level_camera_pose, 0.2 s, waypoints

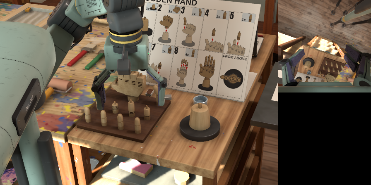R -48 535 824, 0 100 0, -100 0 7, 114. Base. Camera 799, -3 53 85, 100 6 0
R488634456500600500400500507114 B500500500

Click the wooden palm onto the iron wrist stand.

R488634467500600500400500498074
